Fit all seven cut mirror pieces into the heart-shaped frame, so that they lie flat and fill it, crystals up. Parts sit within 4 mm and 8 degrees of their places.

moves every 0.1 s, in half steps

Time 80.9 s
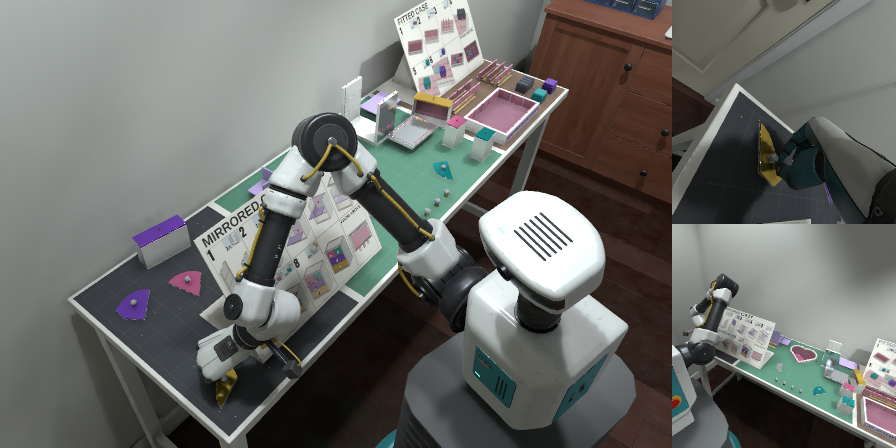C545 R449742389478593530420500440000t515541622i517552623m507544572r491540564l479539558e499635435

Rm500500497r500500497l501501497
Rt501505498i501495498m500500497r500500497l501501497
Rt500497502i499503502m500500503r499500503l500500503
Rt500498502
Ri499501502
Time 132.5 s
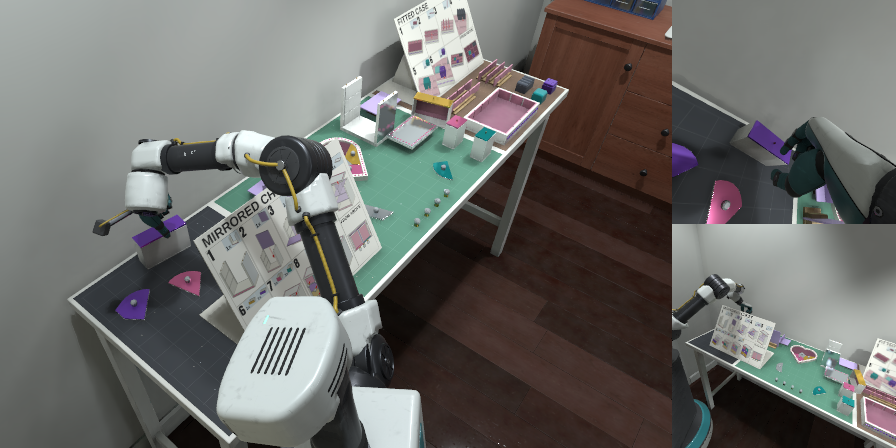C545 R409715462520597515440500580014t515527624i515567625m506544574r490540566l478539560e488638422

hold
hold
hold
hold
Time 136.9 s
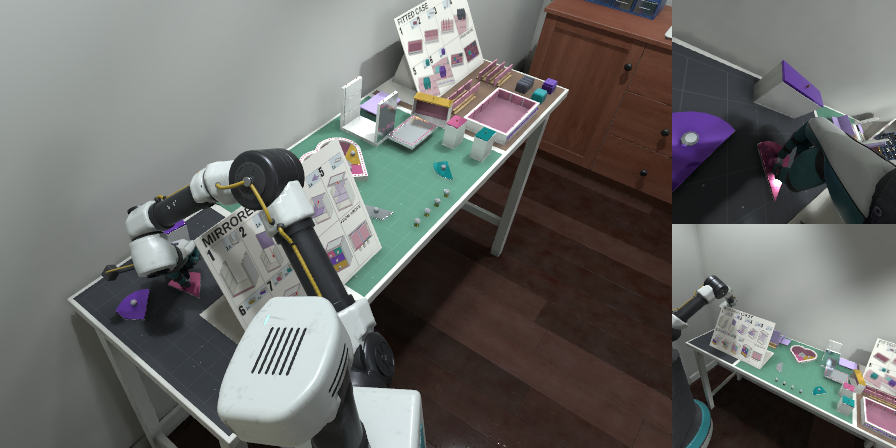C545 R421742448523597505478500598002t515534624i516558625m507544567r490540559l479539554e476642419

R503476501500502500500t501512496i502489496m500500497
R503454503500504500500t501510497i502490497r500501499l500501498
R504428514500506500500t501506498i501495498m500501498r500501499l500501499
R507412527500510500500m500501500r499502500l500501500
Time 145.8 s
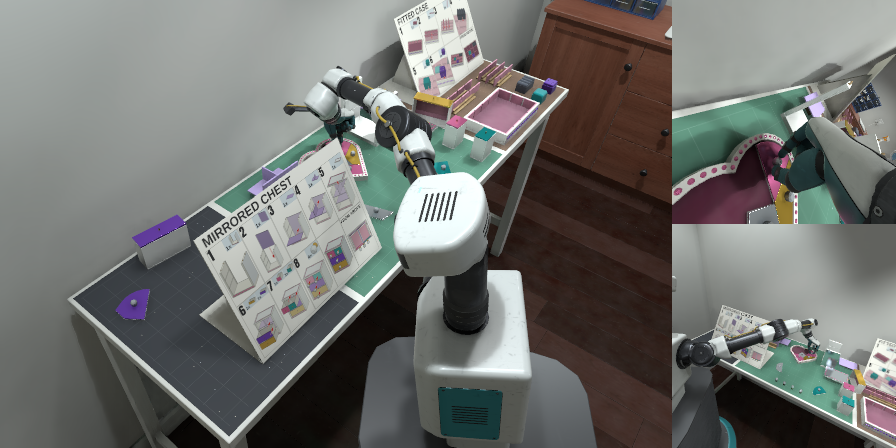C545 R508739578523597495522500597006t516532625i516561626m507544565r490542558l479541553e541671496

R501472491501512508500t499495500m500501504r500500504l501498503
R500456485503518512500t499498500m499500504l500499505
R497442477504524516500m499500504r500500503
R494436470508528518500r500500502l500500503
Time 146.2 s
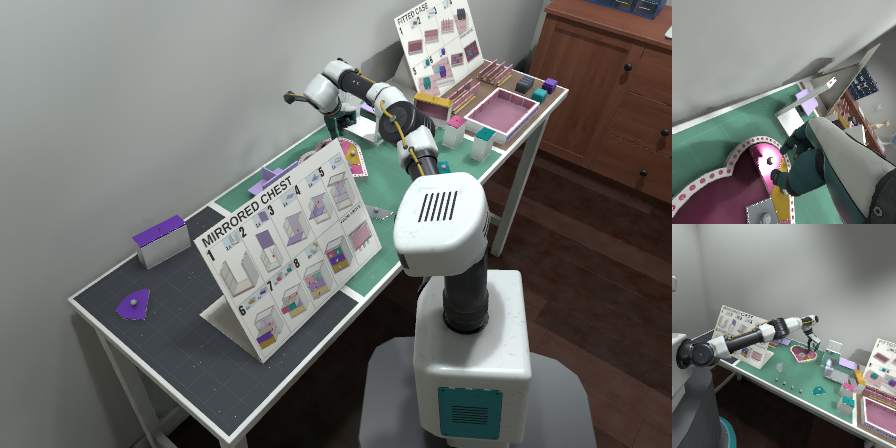C545 R507731577515599495534500594014t515527625i515567626m506544570r490542562l478539557e543668495

R490440467508530518500m500500502r500500502
R492450471510530518500m500500502l500500502
R494458474510530519500m500500502r500499501
R494472481510530519500m500500502r500499501
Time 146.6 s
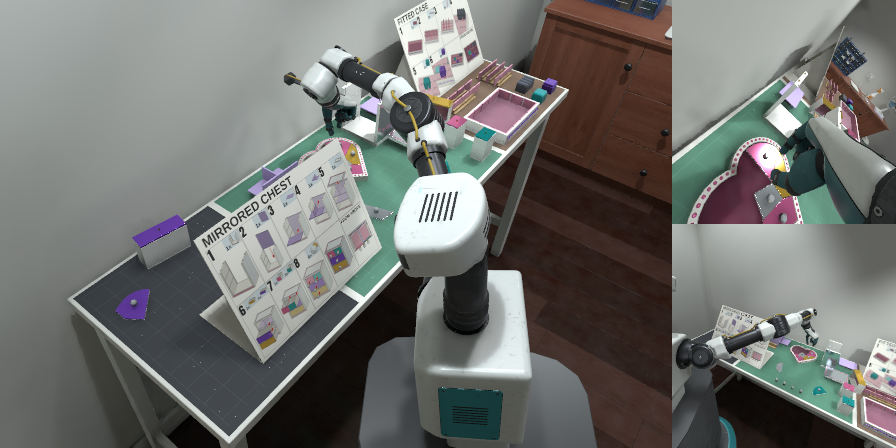C545 R504721572501600500553500585014t515527625i515567626m506544572r490542564l478539560e548662494

R494482485511530517500m500500502r500499501
R494492492510526513500r500499501l501500500
R495498493509518511500
R498500496505510507500
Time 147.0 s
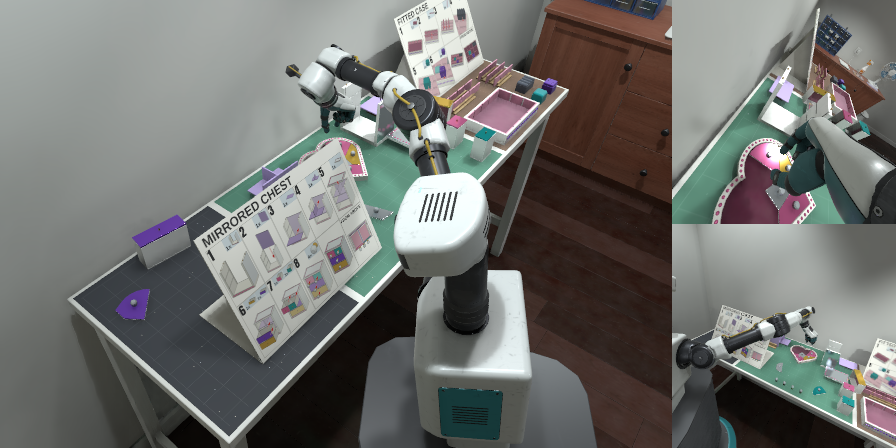C545 R502719571491599508567500574014t515527625i515567626m506544574r490540566l479539560e548661494

hold
hold
hold
hold
B501506506
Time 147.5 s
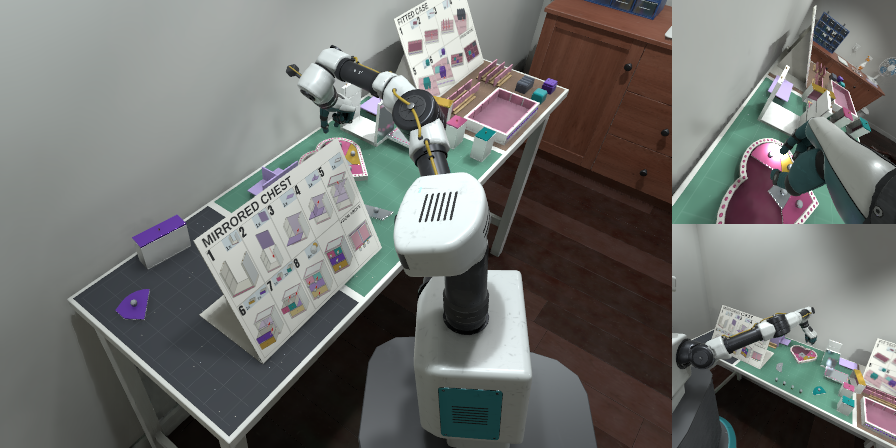C545 R501720571490599509568500573014t515527625i515567626m506544574r490540566l479539560e548661494

B502516516
B502527526
B503538536
B504548545
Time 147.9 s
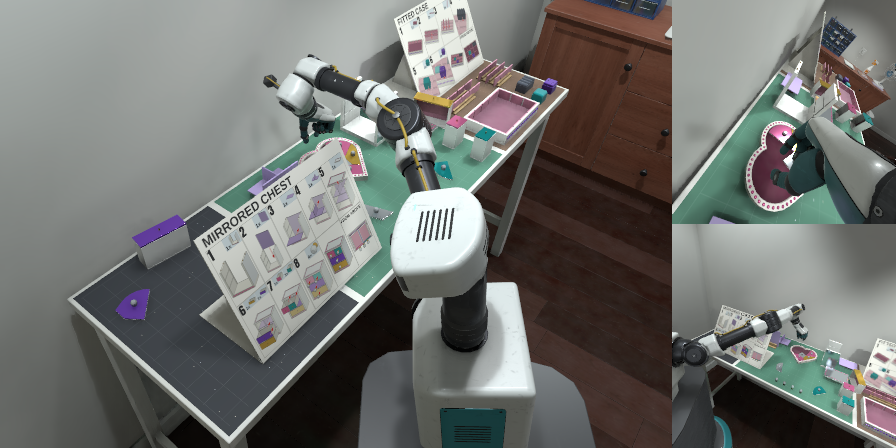C545 R488720559490599508564501577014t515527625i515567626m506544574r490540566l479539560e537660481

B504555552
B504561558
B504564562
B504565563
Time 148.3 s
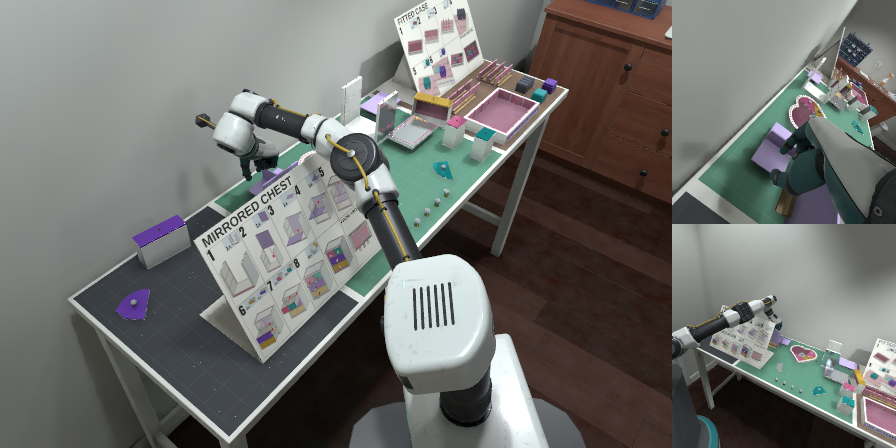C545 R449719511488599506548500588014t515527625i515567626m506544574r490540566l479539560e513661449

B504564562
B504562560
B504557555
B504551549
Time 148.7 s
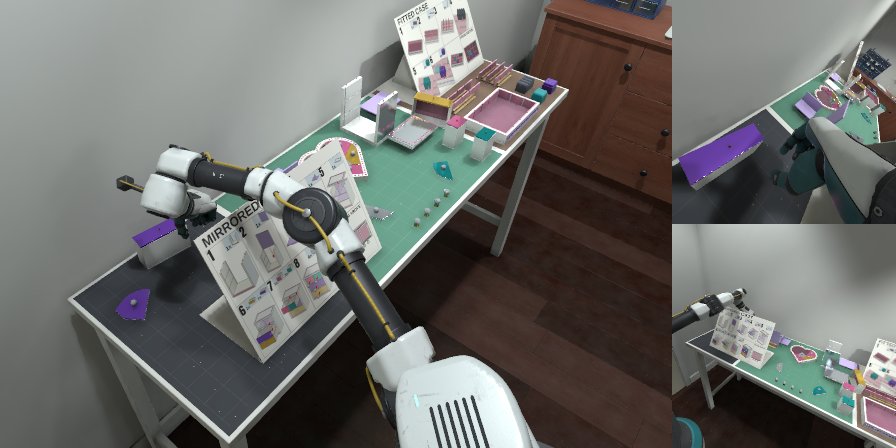C545 R423719467488599504534500594014t515527625i515567626m506544574r490540566l479539560e495661411

B503541540
B502532531
B502521521
B501509510
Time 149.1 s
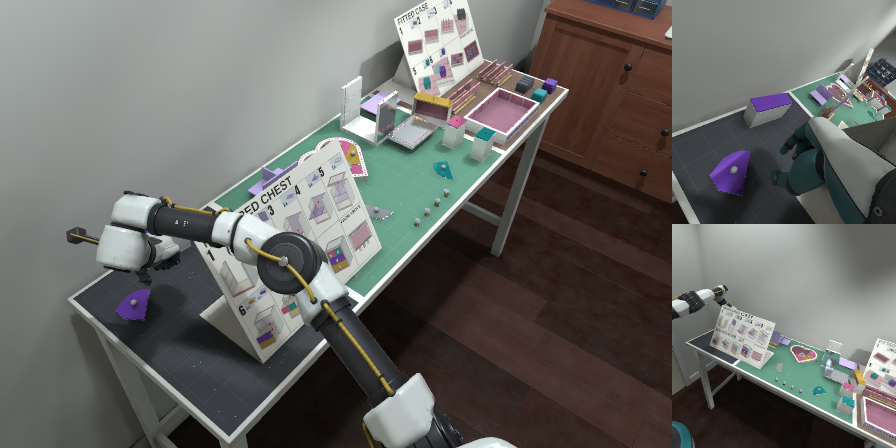C545 R409719431487599503522500597014t515527625i515567626m506544574r490540566l479539560e488661389

hold
hold
hold
hold
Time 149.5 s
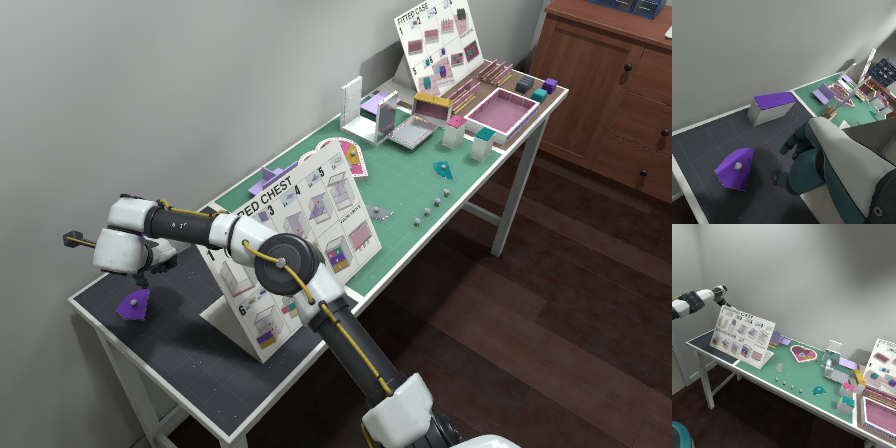C545 R409720432487599502522500598014t515527625i515567626m506544574r490540566l479539560e488661388

hold
hold
hold
R500500500502506504500
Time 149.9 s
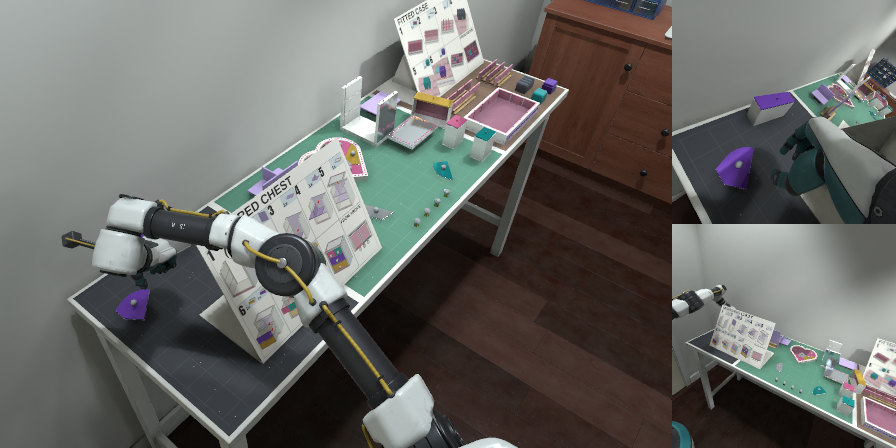C545 R409719431487599503522500598014t515527625i515567626m506544574r490540566l479539560e488661388

R497504497503512507500
R491510493503520512500
R486518493504524516500
R484522494508528518500
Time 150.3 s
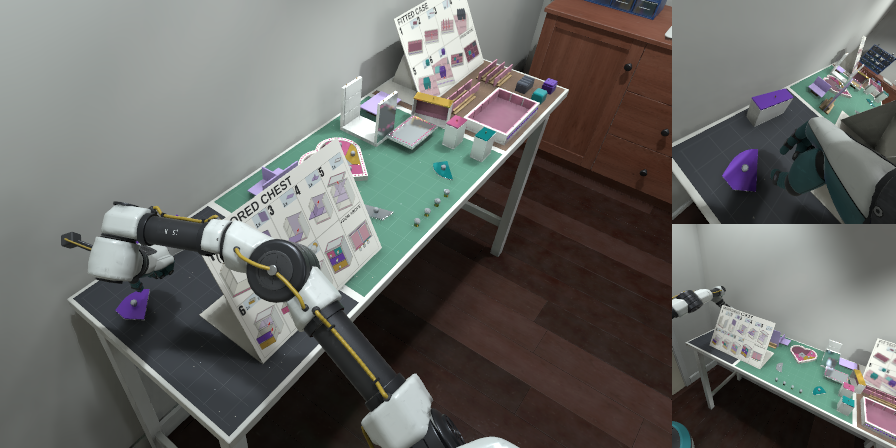C545 R406722430480598507534500594014t515527625i515567626m506544574r490540566l479539560e484661385

R485526495508530518500
R484530498510532519500
R478532499510532518500
R474534500508530514500
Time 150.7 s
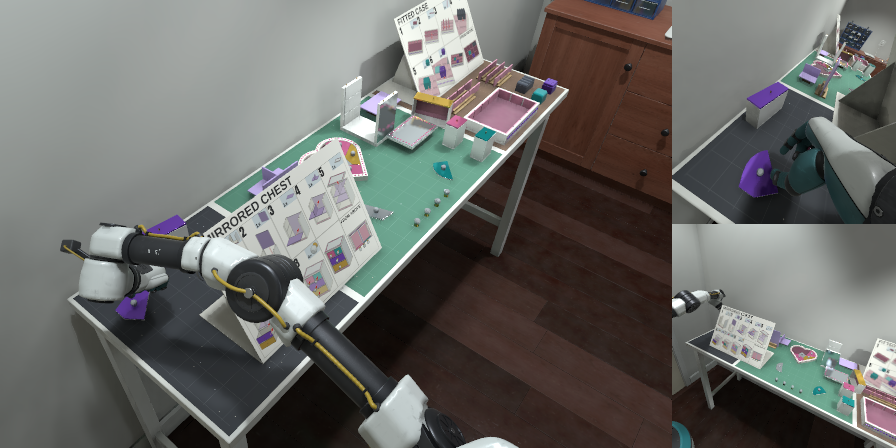C545 R401729431471594519554500584014t515527625i515567626m506544574r490540566l479539560e477665379

R474532500507524512500
R480524500506518508500
R491512499505512507500
R501502497
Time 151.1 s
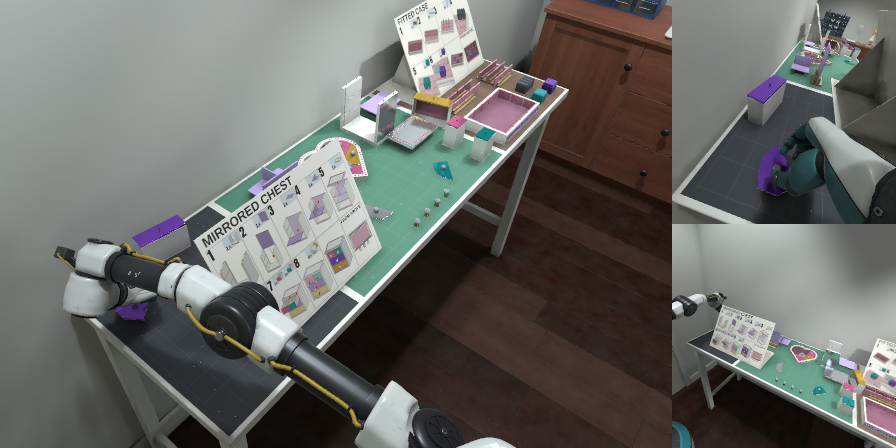C545 R396735431469591527565500576014t515527625i515567626m506544574r490540566l479539560e469675372

hold
R506496498
hold
hold
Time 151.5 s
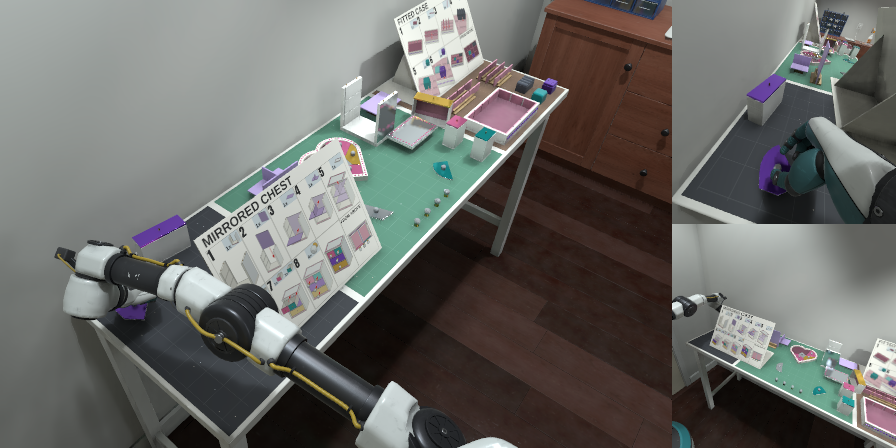C545 R396735431468591528566500575014t515527625i515567626m506544574r490540566l479539560e468675372

R505504496500502500500t500504499i500495499
R504514494t500509498i501491498m500500498r500500498l500500498
R505522496t500503499i500496499m500499500r500500501l500500499
R506524498t500505499i500495499m500500499r500500499l500500498
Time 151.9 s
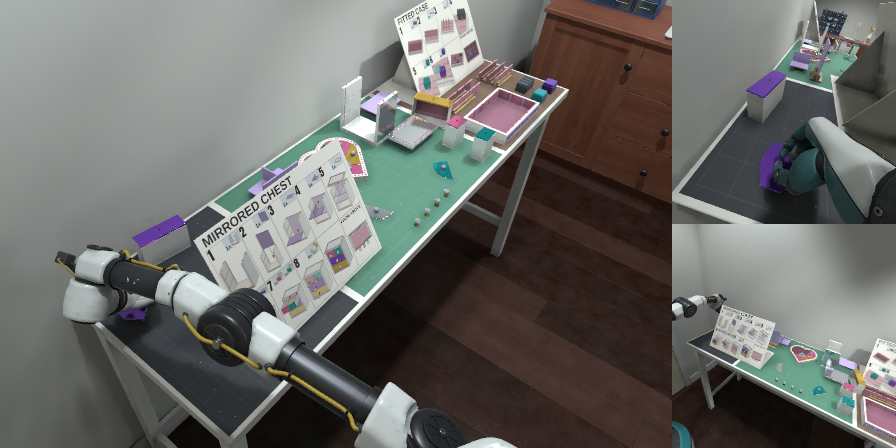C545 R395738431469591528566500575005t515533623i516561624m506544573r490540565l479539559e467678371

R507518497t499496501i499504501m500500502r500500501l500500501
R507510497m500500501
R506504498t500496501r500500501
hold
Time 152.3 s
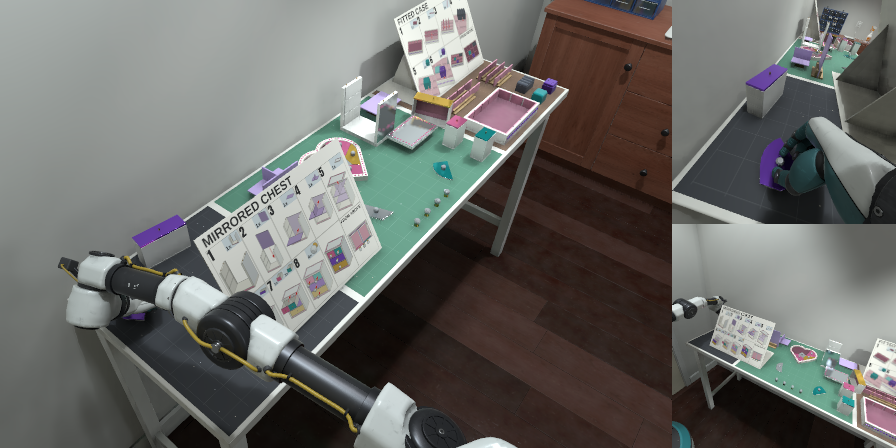C545 R395742431468591528566500575009t515530624i515564625m506543574r490540566l479539559e467679371

hold
Rt500504500i501496500
hold
Ri500495500
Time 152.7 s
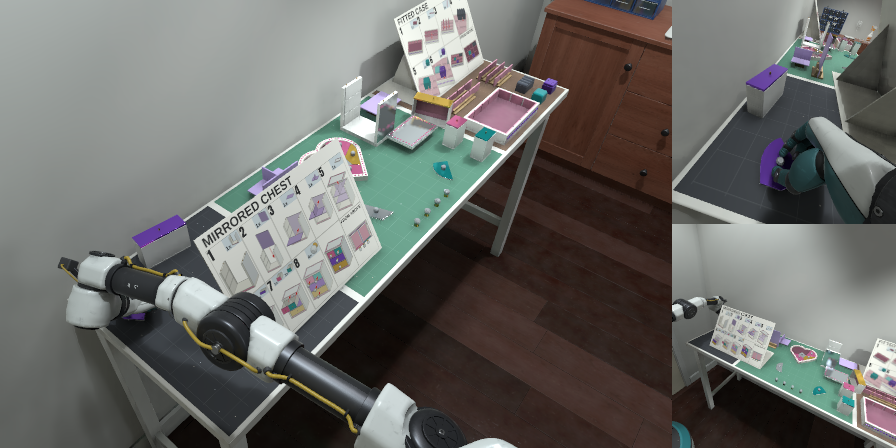C545 R395742431468591528566500575006t516532624i516562625m506543574r490540566l479539560e467680371

Rt499504500i500495500
Rt499504500i499500500
Rt499500500i500498500
Rt500505498i501493498m500500499r500500499l500500499
Rt500510496i502486495m500500497r500500497l501500497
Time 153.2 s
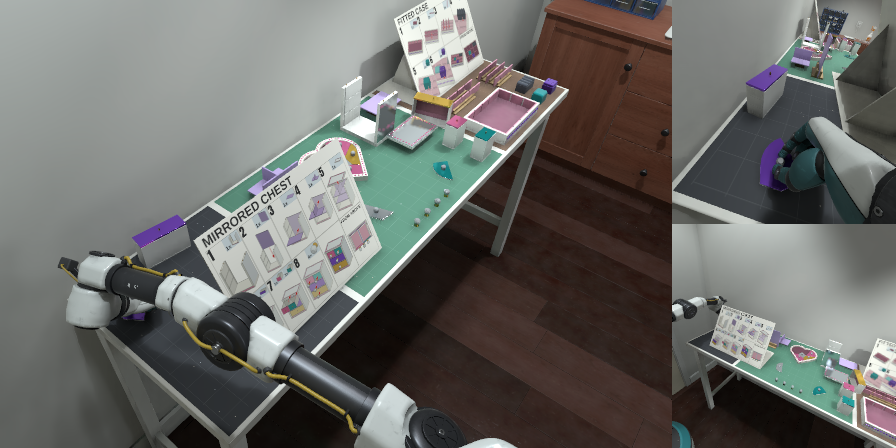C545 R395742431468591528566500575002t516534624i516559626m506543573r490540565l479539558e467680371

Rt501515495i503483494
Ri503485494m500500497r500500497
Rt501515495m500500497r500500497l501500497
Rm500500497
Rm500500497r500500497
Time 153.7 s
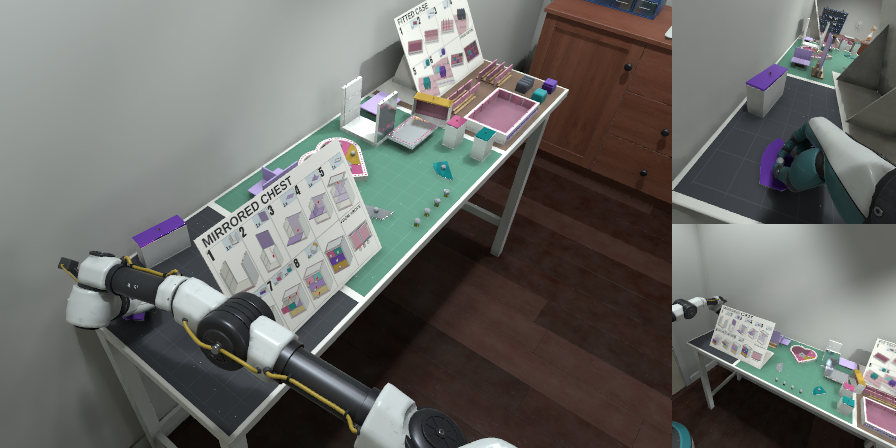C545 R395742431468591528566500575001t516535624i517558625m506544569r490540561l479539555e467680371

Rm500500497r500500497l500500498
R506492498500496500500
R506484498500490500500m500500497r500501498l500501498
R505470491500480500500t500512496i501487495m500500497r500501498
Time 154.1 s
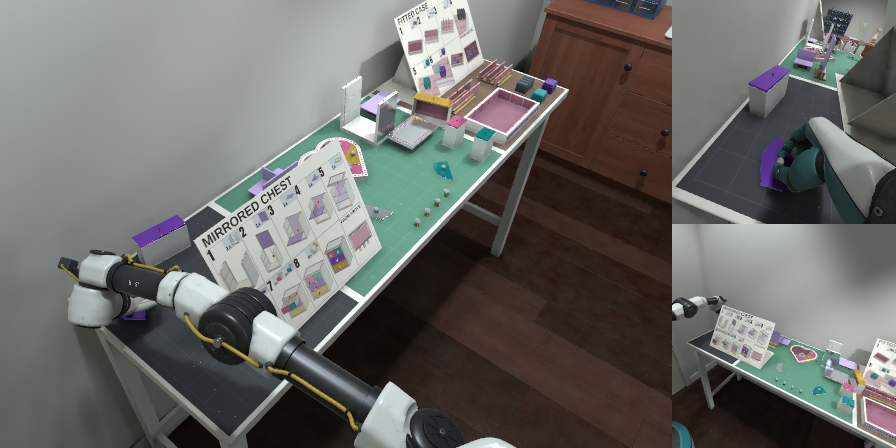C545 R395741431468591527564500577001t516535624i517558625m506544566r491540558l479539553e468678372

R501452482501472502500t500507498i500492498
R495434472501464502500t501506498i501493498m500501498r499501499l500501499
R488420462500462500500t501508498i501491498
R482408453500460500500t501510497i502489496r499502499
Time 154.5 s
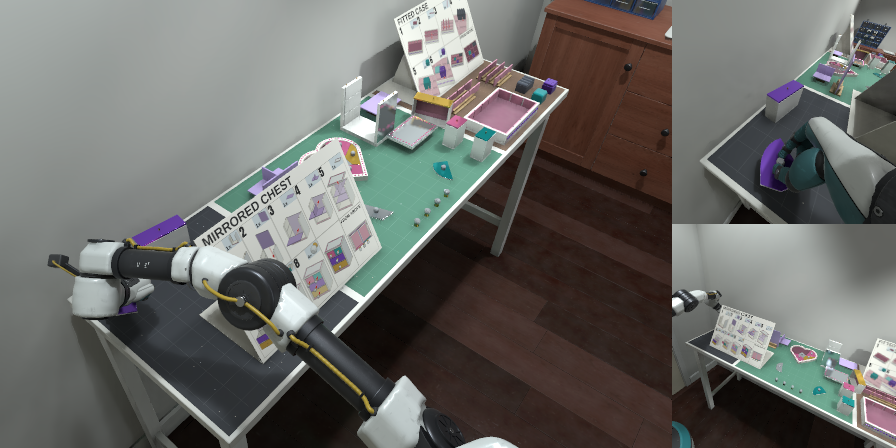C545 R393728425461591517541500591002t516534624i516559626m507545563r490541557l479541551e476664377

R479402446500460500500t501512496i502488495l500501499
R478398442500460500500t501507498i501493497
R478398438500460500500t501506498i501494498
R479404435500460500500m500500501l500500501
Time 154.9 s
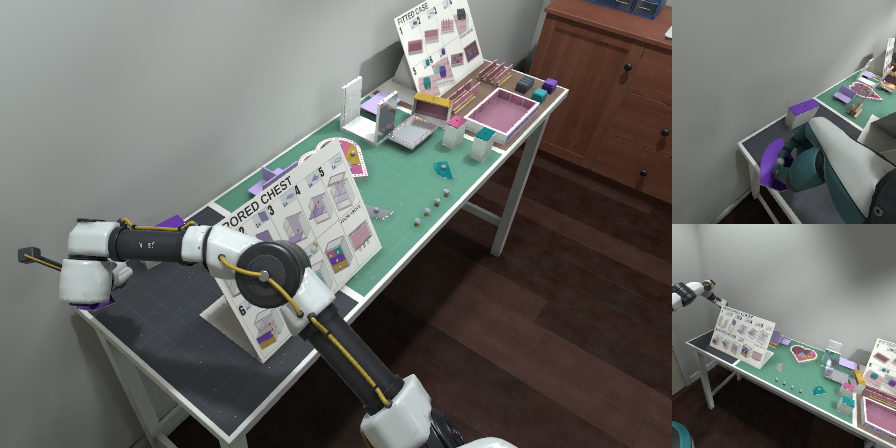C545 R387708412458591506514500599003t516534624i516559625m507545563r490542556l478542551e483653379

R481412434500458500500r500500501
R483426433500458500500
R485442433501458502500
R489464437500464500500
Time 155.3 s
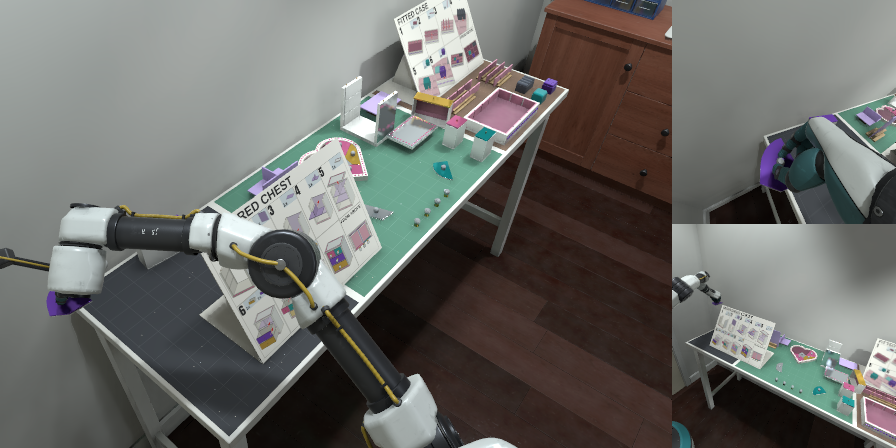C545 R383696400458591495488500599003t516534624i516559625m507545564r490542557l478542552e487646378

R494480450498470501500
R499492466498480501500
R502496484
hold
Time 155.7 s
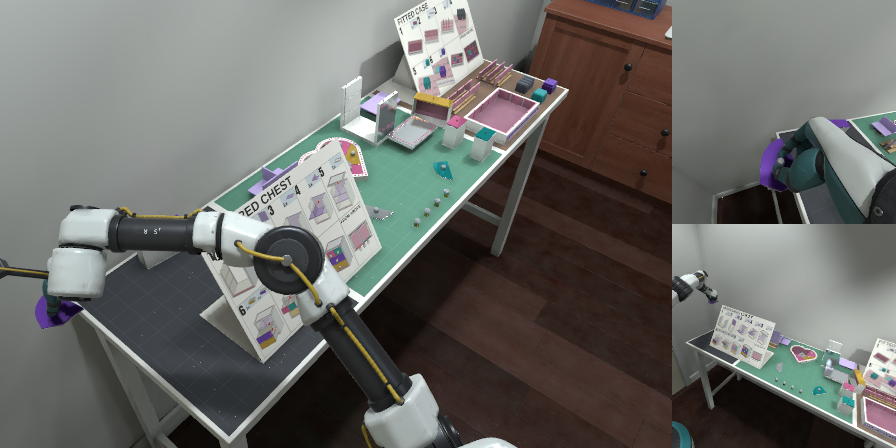C545 R382694393460591489473500596003t516534624i516559625m507545564r490542557l478542552e489645378

hold
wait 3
R503496501
hold
hold
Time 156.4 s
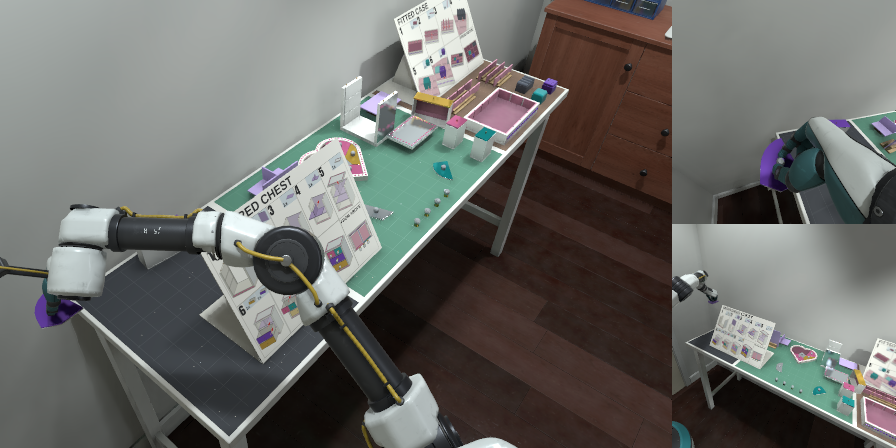C545 R382694393459591489474500596003t516534624i516559625m507545564r490542557l478542552e489645378

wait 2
B499499500
B497498501
B495497501
B492495501
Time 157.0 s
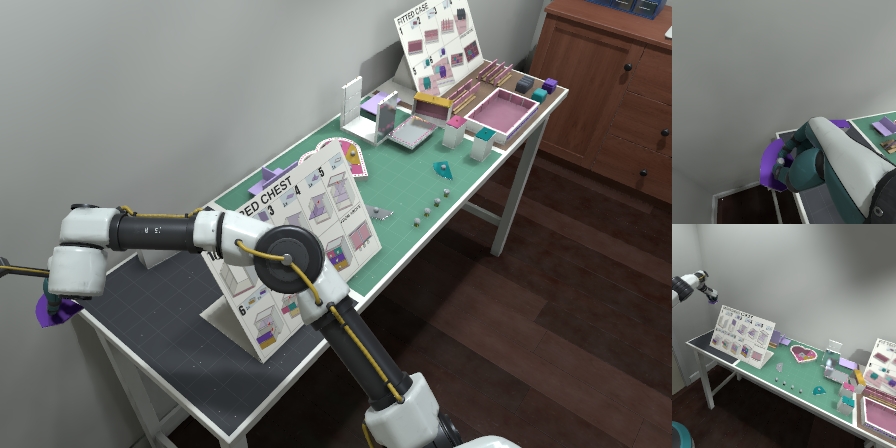C545 R382694393460591489473500596003t516534624i516559625m507545564r490542557l478542552e489645379

B490493501
R504496500 B488492502
B486491503
B484490503
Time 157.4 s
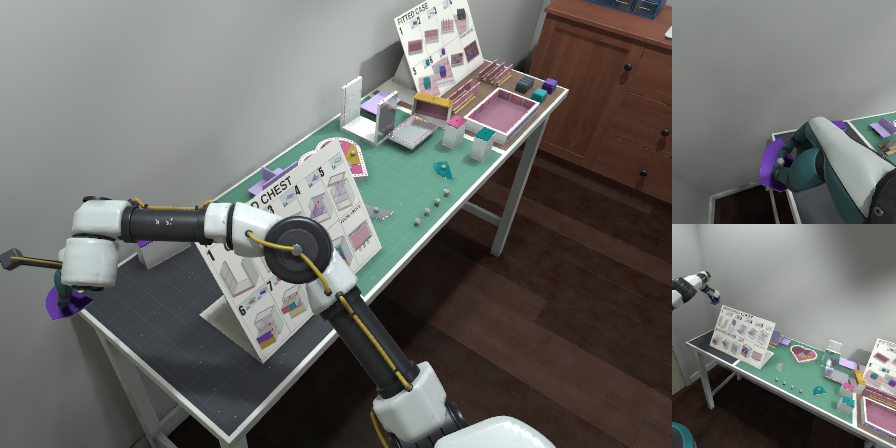C545 R385694398460591488473500596003t516534624i516559625m507545564r490542557l478542552e492645384

B482488503
B479487503
B477486504
B476484504
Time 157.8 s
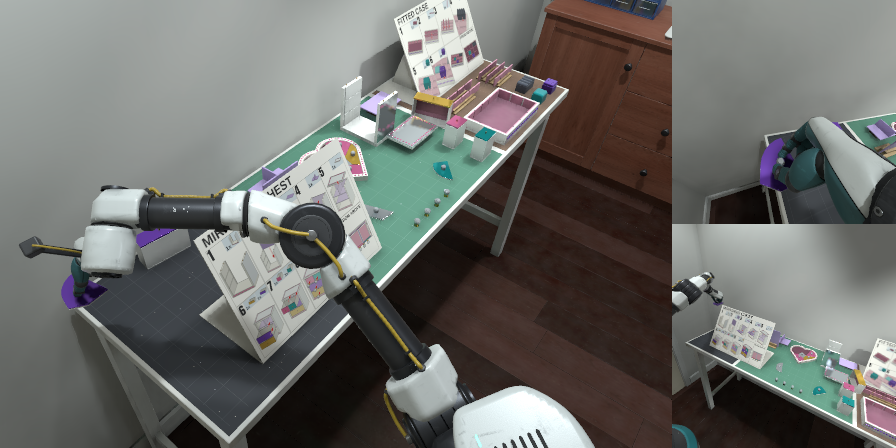C545 R390694403460591488472500596003t516534624i516559625m507545564r490542557l478542552e498645392

B474483504
B472482504
B470481505
B469479505
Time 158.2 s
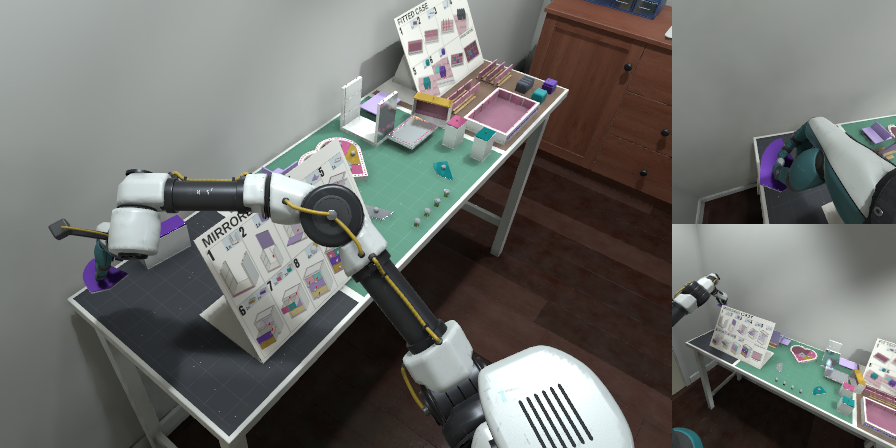C545 R397694414460591487471500596003t516534624i516559625m507545564r490542557l478542552e505645402

B467478506
B465477506
B463477506
B462476506
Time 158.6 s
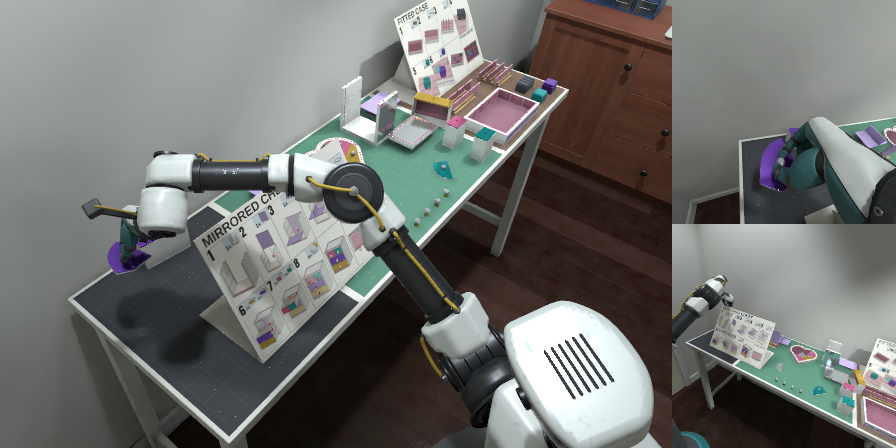C545 R405694426460591487469500595003t516534624i516559625m507545564r490542557l478542552e513645416

B461475506
B460473506
B459473507
B458472507
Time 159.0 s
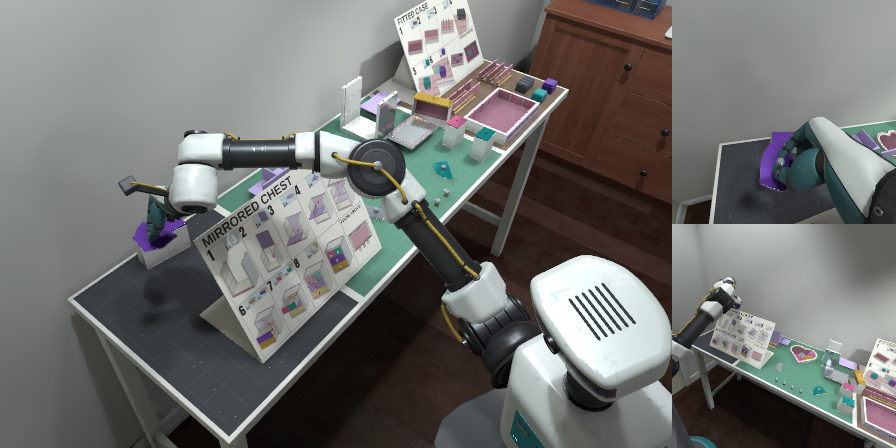C545 R415694440460591486467500594003t516534624i516559625m507545564r490542557l478542552e522645432

B457472507
B456471507
B455470508
B454470508
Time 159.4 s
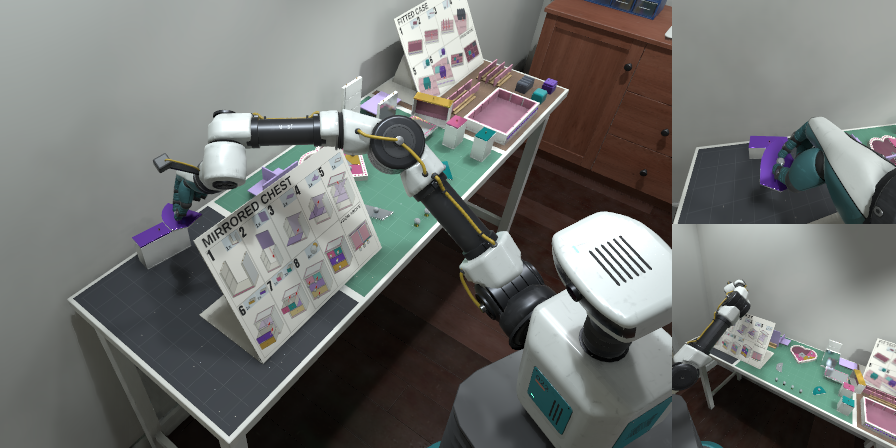C545 R423694453461591485465500594003t516534624i516559625m507545564r490542557l478542552e532645450

Rt502506498 B453470508
B453470507
B454470507
B453469508
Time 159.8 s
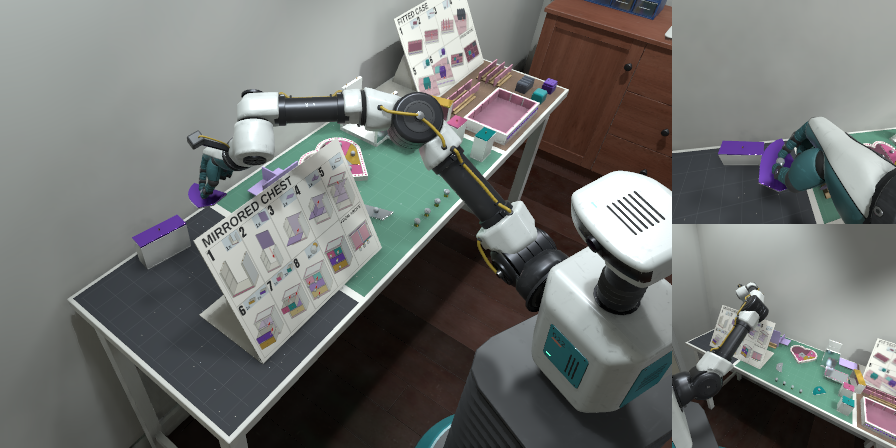C545 R435694472461591484463500593003t517534624i516559625m507545564r490542557l478542552e543645470

B453469508
B453469508
B453469508
B453470508
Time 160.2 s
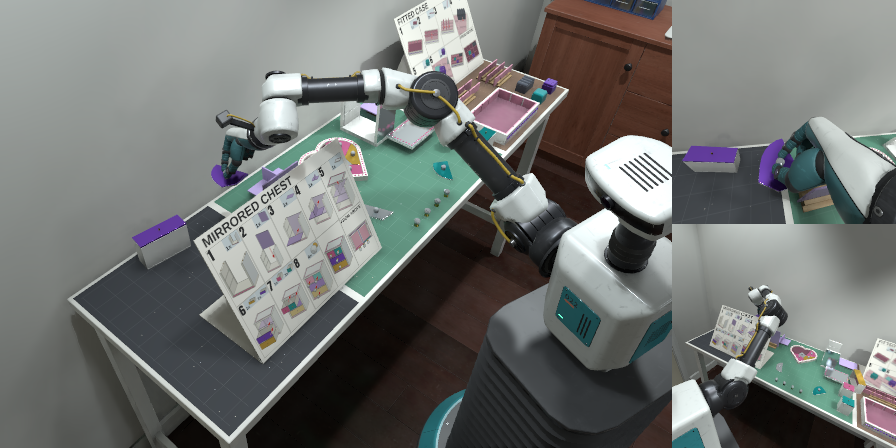C545 R445694489461591483460500592003t517534624i516559625m507545564r490542557l478542552e553645489

B453470508
B453469508
B454470507
B454470507
